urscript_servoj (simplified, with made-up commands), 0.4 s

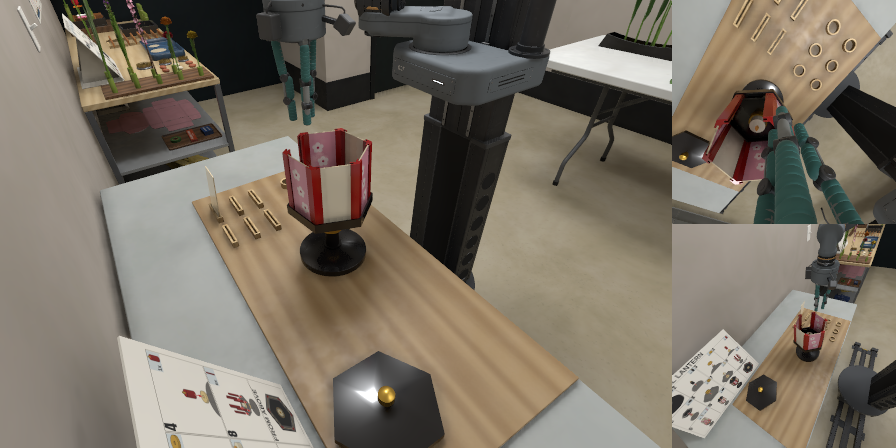R joints 50 -82 31 85 -21 75 21, 504 97 307, 1 0 -100, -17 -99 0, 26. Torso joints 846. Base. Camera 809 723 594, -39 -67 -63, -85 53 -3
servoj([0.8676, -1.4323, 0.5433, 1.4760, -0.3708, 1.3171, 0.3669])
rq_move(203)
set_torso([0.846])
set_base([0.000, 0.000, 0.0000])

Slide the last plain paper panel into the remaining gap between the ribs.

servoj([0.8463, -1.2105, 0.6116, 1.3273, -0.4040, 1.4204, -0.3336])
set_torso([0.845])
